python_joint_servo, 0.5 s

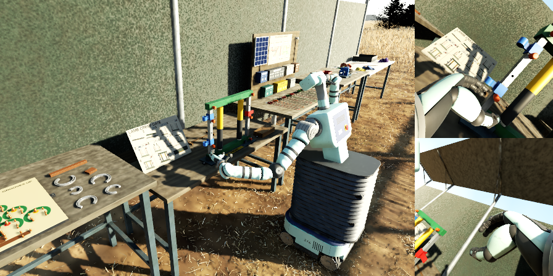R joints 38 61 64 124 137 -87 36, 376 -330 467, 56 69 -47, 39 27 88, 33, tips 13 16 104, 20 62 105, 5 62 105. L joints 20 47 48 63 143 -84 30, 513 580 130, 48 -87 0, -87 -48 -7, 50, tips 12 -8 105, 20 -70 105, 5 -70 105. Torso joints 101. Base. Camera -468 1649 883, 65 -64 -41, -71 -70 -2
right.servo_j([0.667, 1.069, 1.120, 2.169, 2.396, -1.520, 0.633])
right.gripper.move(0.033)
right.move_thumb(0.013, 0.016, 0.104)
right.move_index(0.020, 0.062, 0.105)
right.move_middle(0.005, 0.062, 0.105)
left.servo_j([0.352, 0.814, 0.840, 1.094, 2.493, -1.474, 0.515])
left.gripper.move(0.050)
left.move_thumb(0.012, -0.008, 0.105)
left.move_index(0.020, -0.070, 0.105)
left.move_middle(0.005, -0.070, 0.105)
torso.move(0.101)
base.move(0.000, 0.000, 0.000)

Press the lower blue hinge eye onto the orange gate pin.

finish()
